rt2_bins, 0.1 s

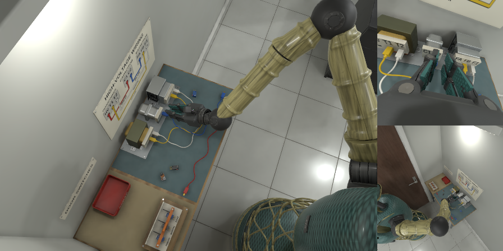R 800 -256 100, 85 -7 -52, -8 -100 -1, 17. Camera 594 211 1229, 10 -36 -93, -94 -35 3

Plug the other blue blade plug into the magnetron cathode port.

0 118 120 130 129 133 106 216
